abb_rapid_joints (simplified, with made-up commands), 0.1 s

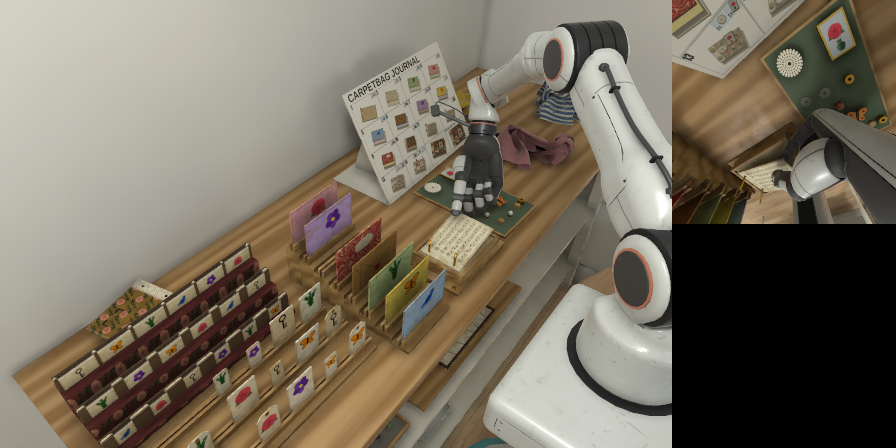R joints 42 61 67 -21 103 -5, 496 -262 872, -33 89 -31, -2 -33 -94, 2, tips 21 49 176, 23 83 178, 9 63 97, -14 58 87, -31 57 78. Torso joints 583. Base. Camera 62 594 1634, 53 -55 -65, -74 -67 -3
MoveAbsJ [42.1,61.3,67.0,-20.9,103.4,-4.6], v10, fine, tool0;
g_MoveTo 2.5;
Set_thumb [20.8,49.1,176.2];
Set_index [22.6,82.8,177.8];
Set_middle [9.2,62.9,97.4];
Set_ring [-14.0,58.0,86.7];
Set_little [-31.1,57.3,78.2];
Set_torso [582.7];
Set_base [0.0,0.0,0.0];

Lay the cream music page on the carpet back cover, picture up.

MoveAbsJ [42.1,61.4,66.8,-21.0,103.6,-4.6], v10, fine, tool0;
g_MoveTo 3.1;
Set_thumb [21.0,48.8,176.2];
Set_index [22.1,84.1,178.2];
Set_middle [9.2,62.9,100.4];
Set_ring [-14.0,57.0,93.7];
Set_little [-30.1,56.3,83.2];
Set_base [0.0,-0.1,0.0];
